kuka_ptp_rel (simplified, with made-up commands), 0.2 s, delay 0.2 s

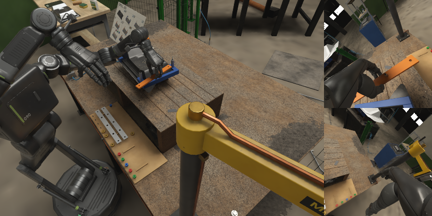R joints 130 2 -80 71 -90 101 -111, 431 71 638, 0 0 -100, 100 0 0, 96, tips 15 -12 123, 21 106 124, 4 106 125, -13 107 122, -28 104 102. L joints 56 58 -18 84 74 -92 -15, 508 433 394, -1 0 -100, -91 42 0, 22, tips 15 -27 124, 24 -64 125, 6 -65 125, -10 -42 56, -22 -42 51. Torso joints 377. Base. Camera 885 -399 1090, -27 63 -73, 94 33 -5

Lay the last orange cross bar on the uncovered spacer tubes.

L: PTP_REL {A1 5.81, A2 0.50, A3 -0.99, A4 -10.35, A5 0.55, A6 -4.46, A7 -12.08}
L: GRIP(8.0)
